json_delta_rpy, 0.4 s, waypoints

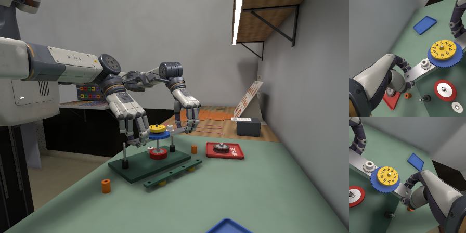R 567 -110 945, 3 5 -100, 84 -54 0, 31, tips 16 24 124, 24 70 125, 7 69 125, -10 41 58, -22 41 53. L 680 45 945, -3 -4 -100, -78 62 0, 31, tips 15 -23 124, 24 -69 125, 6 -68 125, -9 -41 58, -21 -41 53. Base. Camera 781 -603 1121, -20 96 -20, 98 20 0

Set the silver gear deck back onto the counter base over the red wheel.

{"right": {"position": {"x": -50.4, "y": 36.6, "z": -2.0}, "rotation": {"roll": -0.1, "pitch": 0.3, "yaw": 0.0}, "grip": 0.17, "thumb": {"thumb_x": 0.7, "thumb_y": 17.7, "thumb_z": -4.7}, "index": {"index_x": -1.0, "index_y": -8.4, "index_z": -2.0}, "middle": {"middle_x": -0.4, "middle_y": -7.2, "middle_z": -2.5}, "ring": {"ring_x": -0.1, "ring_y": -0.2, "ring_z": 0.3}, "little": {"little_x": 0.0, "little_y": 0.9, "little_z": -1.9}}, "left": {"position": {"x": -50.8, "y": 38.5, "z": -2.0}, "rotation": {"roll": -0.1, "pitch": 0.2, "yaw": 0.3}, "grip": 0.17, "thumb": {"thumb_x": 1.7, "thumb_y": -17.5, "thumb_z": -4.7}, "index": {"index_x": -1.0, "index_y": 8.1, "index_z": -1.9}, "middle": {"middle_x": -0.4, "middle_y": 8.0, "middle_z": -2.8}, "ring": {"ring_x": -0.5, "ring_y": -0.5, "ring_z": -1.1}, "little": {"little_x": 0.0, "little_y": -0.9, "little_z": -1.9}}, "base": {"forward": -0.6, "left": 0.0, "turn_left": 0.0}}
